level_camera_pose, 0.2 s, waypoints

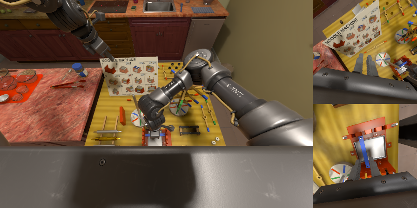R -9 634 168, 0 100 0, 2 0 -100, 26. L -224 324 451, 17 92 35, 70 13 -70, 12. Base. Head 0 60. Camera 752, 0 87 50, 100 0 0
R498659292500600500502500400026 L444581363517592535570513430012 B500500500 E500500

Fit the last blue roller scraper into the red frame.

B498500500
